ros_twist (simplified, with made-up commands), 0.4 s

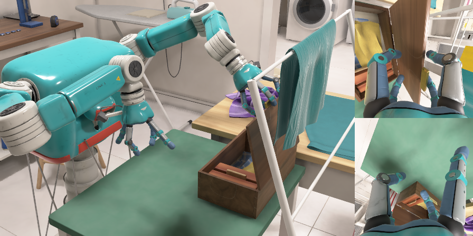R 430 -166 185, 21 0 -98, 3 100 0, 47, tips 0 -31 123, 92 0 112, 0 30 123, -93 0 111. L 665 104 258, 74 -1 -68, 48 71 52, 69, tips 0 41 123, 41 0 123, 0 -41 123, -42 0 123. Base. Camera 1025 -934 737, -48 76 -44, 85 53 -1

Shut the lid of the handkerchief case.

right_twist: {linear: {x: 0.000, y: 0.000, z: 0.000}, angular: {x: 0.00, y: 0.00, z: 0.00}}
right_gripper: {position: 0.047}
right_thumb: {thumb_x: 0.000, thumb_y: 0.000, thumb_z: 0.000}
right_index: {index_x: 0.000, index_y: 0.000, index_z: 0.000}
right_middle: {middle_x: 0.000, middle_y: 0.000, middle_z: 0.000}
right_ring: {ring_x: 0.000, ring_y: 0.000, ring_z: 0.000}
left_twist: {linear: {x: -0.168, y: 0.002, z: -0.082}, angular: {x: -0.01, y: -0.06, z: 0.01}}
left_gripper: {position: 0.069}
left_thumb: {thumb_x: 0.000, thumb_y: 0.000, thumb_z: 0.000}
left_index: {index_x: 0.000, index_y: 0.000, index_z: 0.000}
left_middle: {middle_x: 0.000, middle_y: 0.000, middle_z: 0.000}
left_ring: {ring_x: 0.000, ring_y: 0.000, ring_z: 0.000}
cmd_vel: {linear: {x: 0.000, y: 0.000}, angular: {z: 0.000}}
